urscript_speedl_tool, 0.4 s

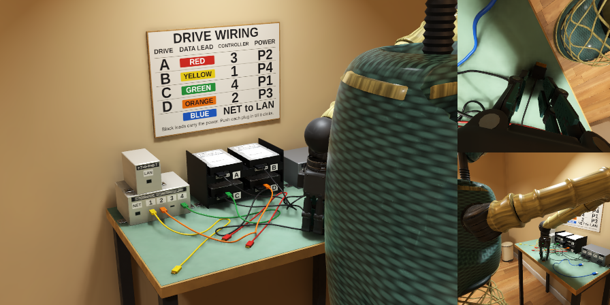R 197 593 1267, -7 100 2, -37 -1 -93, 30. Base. Camera 619, -1 30 95, 100 3 0

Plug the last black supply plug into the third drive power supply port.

speedl(in_tool([0.001, 0.000, 0.014, 0.00, 0.00, 0.00]), a=5)
rq_move(186)
set_base([0.000, 0.000, 0.000])
